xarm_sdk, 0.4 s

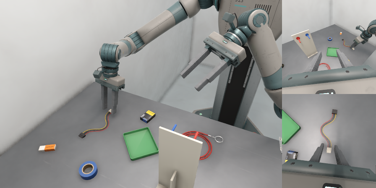R 697 -391 31, 23 -1 -97, -3 -100 0, 46. L 632 -47 269, 70 -41 -59, -44 -89 10, 64. Camera 1181 159 664, -63 -47 -62, -57 82 -5
right.set_servo_cartesian([697.2, -390.7, 30.6, -179.9, -13.2, -1.6])
right.set_gripper_position(303)
left.set_servo_cartesian([631.9, -46.5, 268.9, 170.5, -53.6, -18.6])
left.set_gripper_position(424)

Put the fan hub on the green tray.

right.set_servo_cartesian([696.4, -392.2, 18.7, -180.3, -13.1, -1.2])
